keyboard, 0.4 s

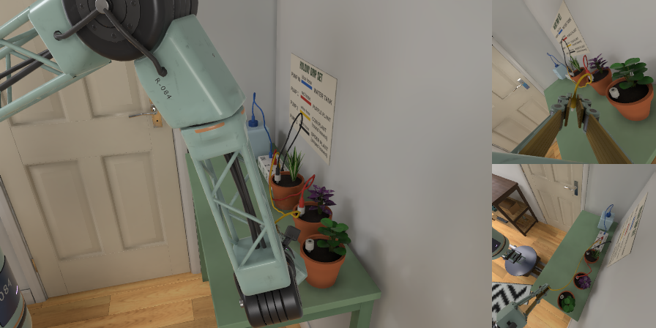R 47 586 746, 5 34 94, 73 64 -27, 13. Camera 776, -1 47 88, 100 3 0

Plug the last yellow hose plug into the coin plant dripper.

> d24 r6 w4 e18 l15 x13
